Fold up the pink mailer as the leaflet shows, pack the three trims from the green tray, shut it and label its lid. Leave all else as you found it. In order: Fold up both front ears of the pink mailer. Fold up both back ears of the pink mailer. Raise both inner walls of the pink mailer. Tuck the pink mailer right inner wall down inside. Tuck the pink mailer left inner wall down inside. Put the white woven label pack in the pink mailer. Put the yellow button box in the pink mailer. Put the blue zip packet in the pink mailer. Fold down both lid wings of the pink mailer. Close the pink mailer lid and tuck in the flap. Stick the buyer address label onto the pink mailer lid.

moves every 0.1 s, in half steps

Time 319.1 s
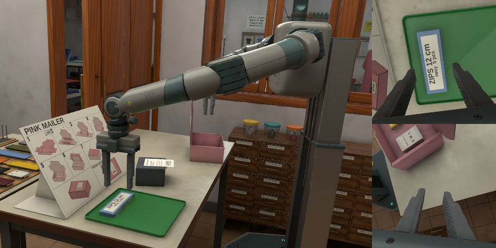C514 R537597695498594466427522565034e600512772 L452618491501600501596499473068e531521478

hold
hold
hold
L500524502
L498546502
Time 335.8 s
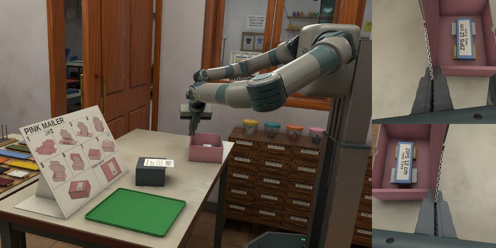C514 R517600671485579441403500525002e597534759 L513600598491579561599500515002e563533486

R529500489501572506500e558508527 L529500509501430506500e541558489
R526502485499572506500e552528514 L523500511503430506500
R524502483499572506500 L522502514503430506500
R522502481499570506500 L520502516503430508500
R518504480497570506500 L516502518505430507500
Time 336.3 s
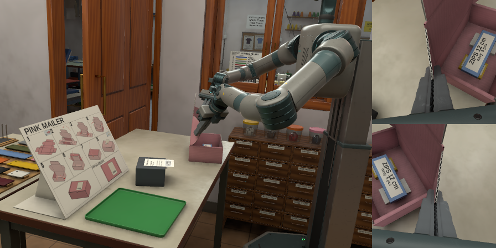C514 R522600669454577456428496569002e608539763 L518600600459577549580504560002e571547486

R513504476495570509500 L512504519505430509500
R507506475495570513500 L507504521507430511500
R501508476494570515500 L505506524510430513500
R497508474492570517500 L501508524510432517500
R493510475490568519500 L499508524512434519500e522594618
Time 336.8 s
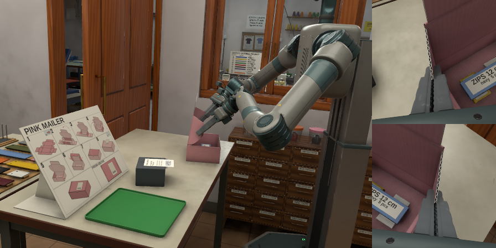C514 R523601665431570483471495596002e610561750 L519601604434570525540505591002e575569504

R491514475489564527500 L495512525515438526500e532586613
R489518479488558536500 L495516523516444534500e542578600
R488526485490542550500 L492524517516460548500e554566564
R487532491495524559500 L489530509513478559500e560552527
R486538498502508568500e585548472 L486536504508492568500e561538501
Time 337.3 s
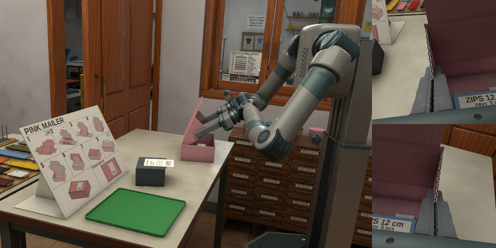C514 R520605661413548506508501600002e618582731 L517605608413548504505499600002e584584521

R486540500506500566516e574536479 L486538502504500566500e552530494
R492530499506496550500 L492530501500504550500
R500520496
hold
R508500497
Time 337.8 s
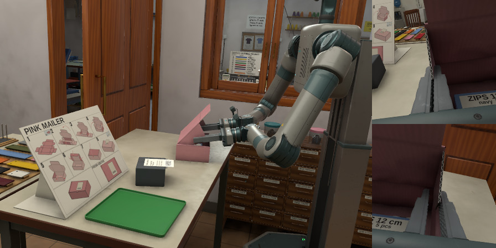C514 R518610661402519506507501600018e628587729 L515610608402520506506500600002e590588521

R540492495 L502500498500500502500
R576484495502500500500
R599480502502498500503e557492525
R600478512504496498500e557480540
R575484541507492493500e541452570
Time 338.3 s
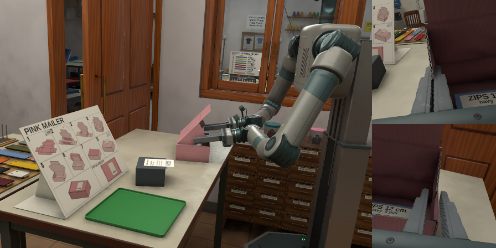C514 R532608661402520505506500600021e636586732 L515610608402519506506500600002e590588521

R544488569512484486500e520420598
R504482586522474479500e487384624
R474472584527466471504e457358630
R451458564530460466500e429350615
R441450543532458464500
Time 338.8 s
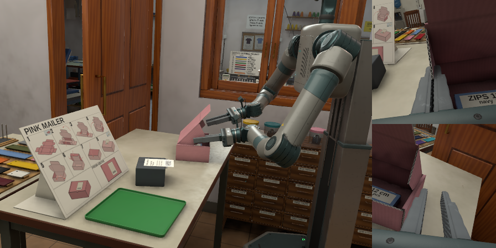C514 R533604676407535492487486598025e633564755 L515610608402519505505500600002e591588521

R441444527534458464503
R442442519532458464500
R445442515532460464500
R451442512530460462506
R460440505532458462500
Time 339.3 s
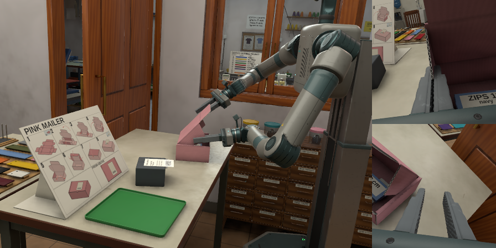C514 R520593681423560478455472585034e616538766 L515610608402519506506500600002e591588521

R468438500532458462500
R477434491533454460507
R491426479539450455500
R504416465542444449507
R520414447546440446500
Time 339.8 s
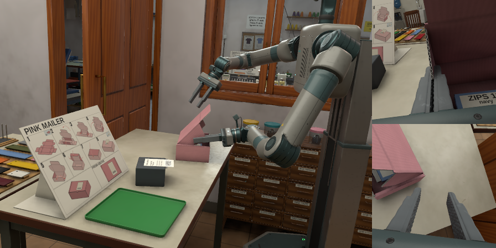C514 R515580679451584476423472558048e597520764 L515610608402519505506500600002e591588521

R528418432546438446503
R534436413542442451500e344432388
R534456397539450455500
R532480381534458462500
R527498374528466468500
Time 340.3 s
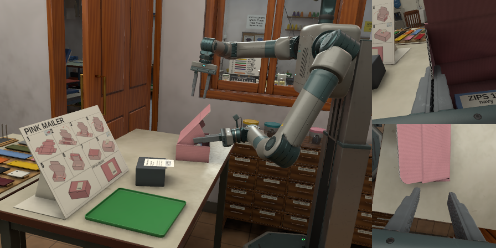C514 R520569662489599491402491518051e567507743 L515610608402519506506500600002e591588521

R518520379520476480500
R512538394513486488503
R509552426 L502498500
R511558458502498498500
R520560483
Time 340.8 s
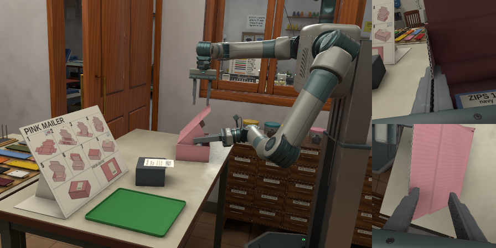C514 R523576643500600501400500506054e553511722 L515610608402519506506500600002e591588521

R528558495
R532558496
R528564499e508534503
R516566498
R504566500
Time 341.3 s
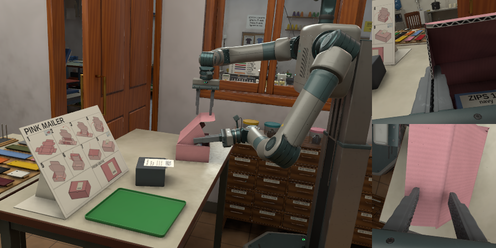C514 R527586643500600500400500506054e554517722 L515610608402518505505500600002e591588521

R486560502
R472556501
R456552503
R452546504500500500497
R468528504500500502500
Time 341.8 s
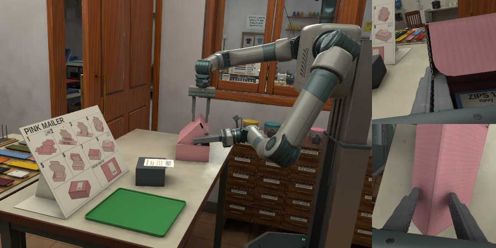C514 R522597643500600500400500506053e554522720 L515610608402519505505501600002e591588521

R496510502501500506500
R510500501
hold
hold
hold
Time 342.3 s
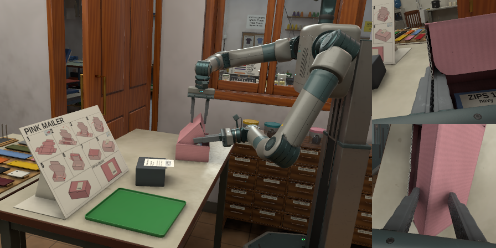C514 R521597643498600501400497506053e554522720 L515610608402519505505500600002e591588521

hold
hold
hold
L502496500502500502514
hold
hold
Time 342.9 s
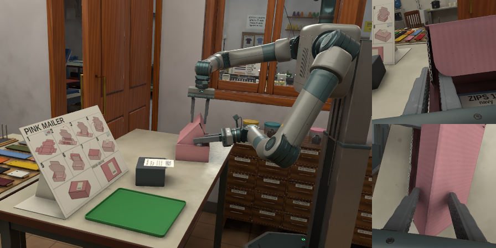C514 R521597643497600501400497506053e555522721 L515610608402519505505500600016e591588521

L502500500500500500500
L522496497
L558490495
L590484491500502500503e536514484
L603480486500502500503e542514481
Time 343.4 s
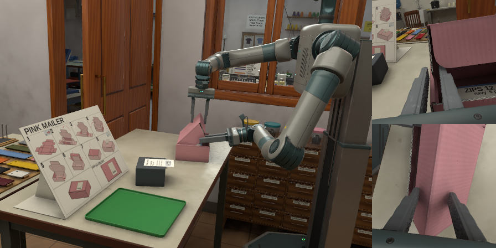C514 R521597643497600501400497506053e555522721 L522609608402519506506499600019e594590519

L591480469498500500500e538506467
L564484446e534494446
R506508501499500508500 L534492430494500501500e522480433
R512520501501500522500 L508498429486500502500e506474435
R520532502502500534500 L492502434478502503500
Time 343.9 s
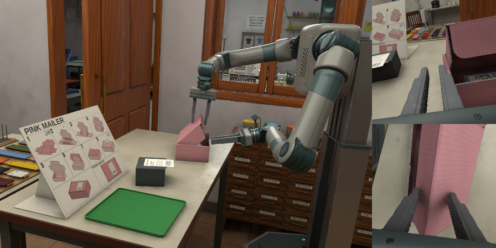C514 R522598643493600501400493506053e555523722 L534606598402519506506503600019e600588509

R522538501503500542500 L481504442472502503500
R522540501501500544500 L478504446466502504500
R522540499501500544500 L474504451462502504500
R522538499501500540503 L472506453458502503503e476472471
R520534498502500532500 L472506453456502503500e475470473
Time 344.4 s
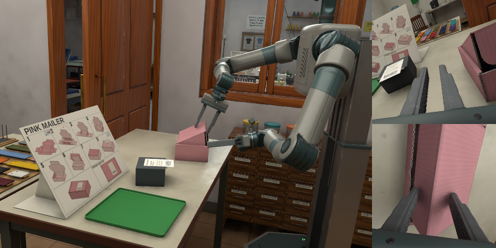C514 R526607643462592503408462506057e559531724 L529608586402518503508529595022e598583501

R520528498500500518511 L470506453456502503500e475470475
R526520497500500498500 L472508453456502503500e479472474
R532514498498500480512 L470506453456502503500e481472476
R536512500498500464500 L472508455456504503500e481472476
R532514500497500458500 L472506455456504503500e481472478
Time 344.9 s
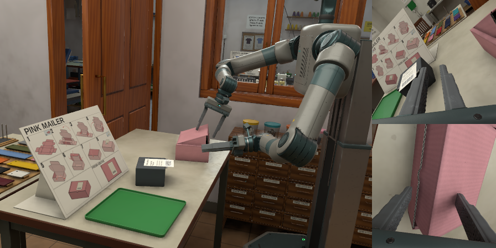C514 R531611642467595502406467506080e561535724 L523610576401516500509557582022e594577496

R528524499497500458500 L472506455456504503500
R520532500498500462500 L471506455456502503500
R514536498498500468500 L471506455454502503500
R510530499497500476500e495502491 L472506455454502503500
L472506455456504503500
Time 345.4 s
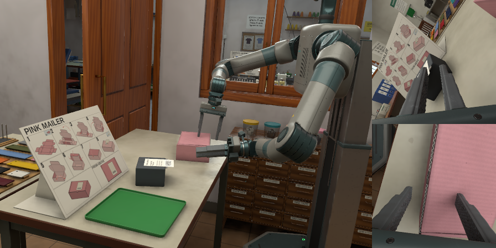C514 R534617642490599501401490506080e560534723 L516611567401513497509580560022e591572491

R498498514499500492480 L472506455456504503503e484472482
R482474536 L472506455456504503500e482472484
R469454560501500494478 L471504457456502505500e482474486
R458440571499500494500 L473506457456502503500e486476486
R457436576499500492480 L471504455456502503500e486476486
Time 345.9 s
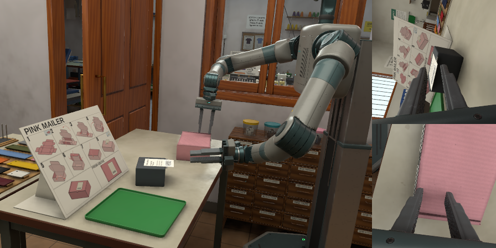C514 R530612649494600501400494506040e561529728 L511613559400509496507593535025e588566487

R457436576499500492500 L473506457456504503500e488476485
R457436576499500492480 L473506457456504503500e488476487
R457436576501500492500 L472506455456504503500e489478489
R465446565 L477506462462502502500
R479464541 L485502476
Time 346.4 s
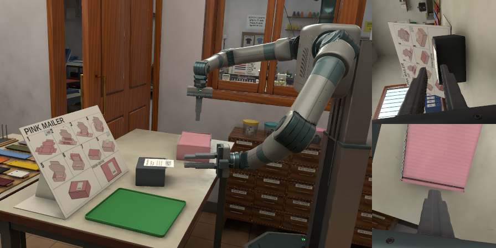C514 R520599665500600500400499506000e564519737 L504614549400505496505600503025e586562484

R492482519500502498500
R499494506
R502498502500500500500
hold
hold
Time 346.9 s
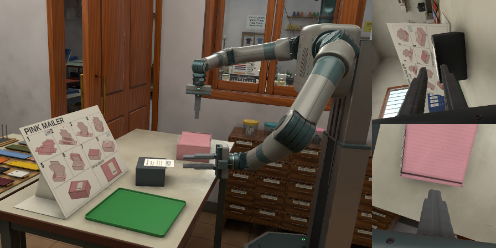C514 R520597667500600500400500506000e565517738 L504614549400505496505600500025e586561484

hold
L502498502
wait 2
L476500501
L450502500
L427502499
L423502499e466492522
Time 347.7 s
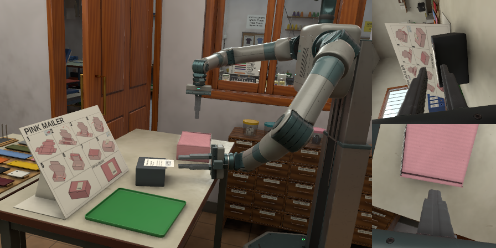C514 R520597667500600500400500506000e565517738 L498615549400505496505600500025e584561486

L443498497
R502498500
L492498499
hold
R502498500
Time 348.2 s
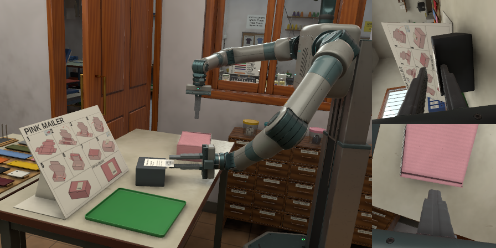C514 R520597667500600500400500506000e565517738 L490615548400505496505600500025e581560487

L502498502500500500475
hold
hold
hold
L506490501
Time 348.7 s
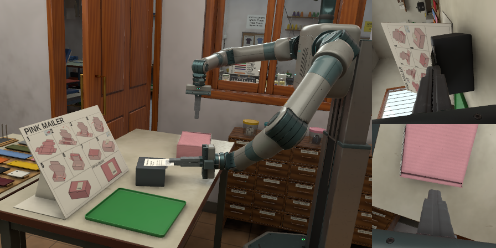C514 R520597667500600500400500506000e565517738 L490615548400506496506600500000e581560487

L514484500
L526472501
L538458501
L549446502
L555436502e512476468
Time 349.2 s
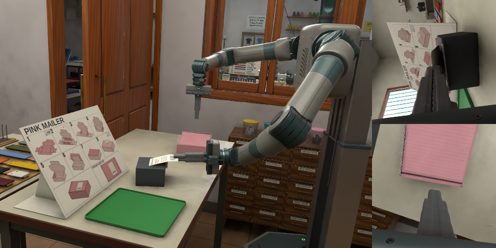C514 R520597667500600500400500506000e565517738 L495610549400506496506600500000e583558484

L549440502
L532458500
hold
hold
hold
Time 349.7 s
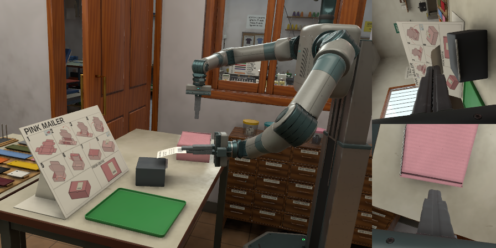C514 R520597667500600500400500506000e565517738 L501602549400506496506600500000e584555480

hold
L515498544500502502500
L526498587500504502500e478540553
L537498625500506502500e469554576
L540496636e468558588
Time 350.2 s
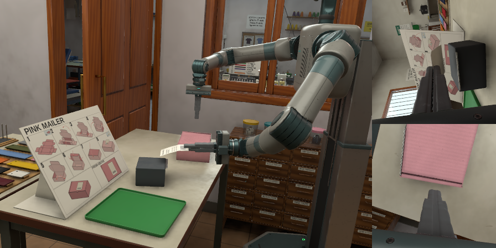C514 R520597666500600500400500506000e565517738 L504602557400505498505600501000e582560486

L541496640500506500500e471558594
L543496640500506500500e474558600
L543498638500506502500e476556604
L543498638500506502500e480554607
L541496638500506502500e483550611
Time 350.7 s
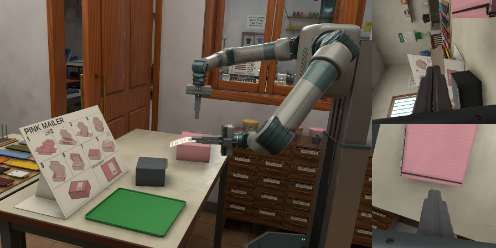C514 R520597667500600500400500506000e565517738 L513602587400504502504600500000e577572506

L543496638500508500500e487546612
L543496638e492544616
L543498638500506500500e496540617
L543496638500506500500e500536621
R502498496 L542498634500506502500e504530618
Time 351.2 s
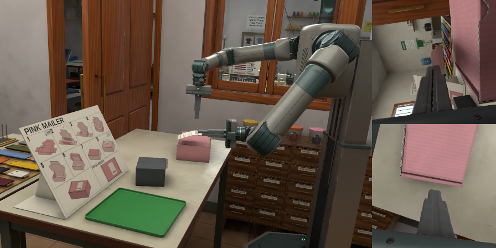C514 R520597667500600500400500506000e565517738 L521602616400504506504600500000e576581530

R497500488 L539500624500506500500e507524610
R493502477500502500500 L535502609500506500500e510520598
R487504461 L526506586500506498500e509514575
R481506444 L522512564500504496500e509510557
R473510425500504500500 L515516539499502494500
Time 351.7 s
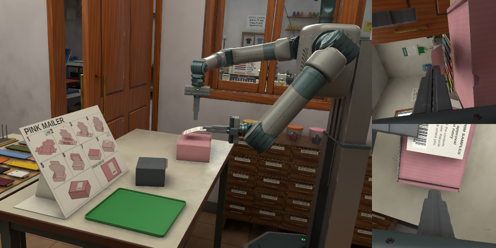C514 R518598662500600500400500507000e562518733 L527603637401504509504600500000e578585549

R465512411 L511522521499502492500
R465516406500504500500 L505524507499502492500
R467520411500504502500 L504524502499502492500
R475528428 L504522500499500492500
R482536448500502502500 L506520499499500490500
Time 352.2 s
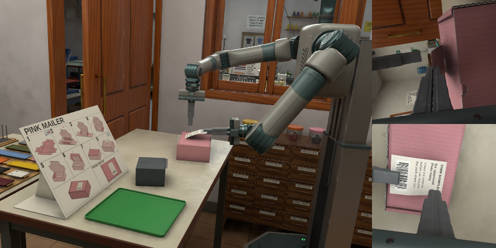C514 R511602645500600500400500509000e553522717 L528608640401510510510600499000e579586551

R491544471 L506520499501500490500
R498548486 L506518499501500490500
R501546494 L506512497
R504542498
R504540500
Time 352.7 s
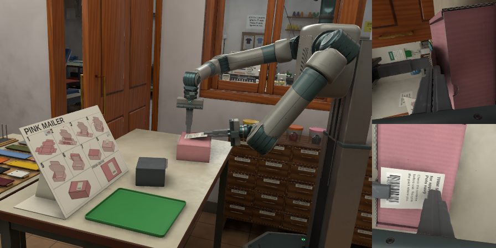C514 R509612641500600500400500510000e552528712 L529611640402515510515599499000e581587551

R504534500
R504524500
R502512498
hold
hold
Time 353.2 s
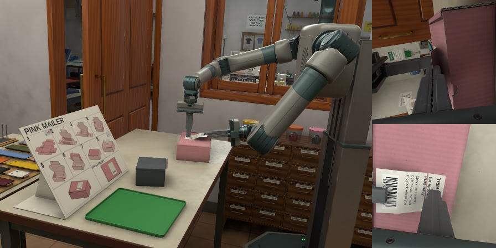C514 R510616641500600500400500510000e553530712 L529611640402516510516599499000e581587551

L502498498
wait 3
L502498498500500500510
L502498498500500500508
L502498498
L524496497500500500505
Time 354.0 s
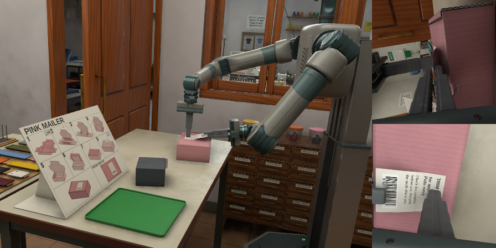C514 R510616641500600500400500510000e553530712 L529611640402516510516599499007e581587551

L550492494500500500509
R502500500 L572488493
R502494500 L577484491500500500504e553532492
R506488499 L562482483e560534479
R510482499 L549482468500500502503e564532462
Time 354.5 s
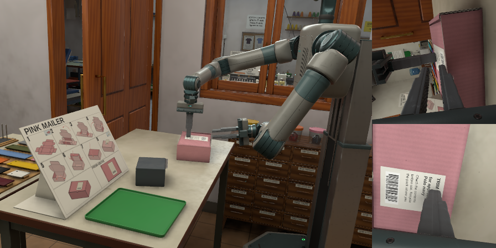C514 R510616641500600500400500510000e553530712 L540609638402516510516599498020e588592549

R516478498 L534480446e546520444
R520480496 L524482427500500502504e537510425
R524484497 L514482414e526502414
R528490497 L509480408500500500505e515492410
R534500496 L505478407e506484411
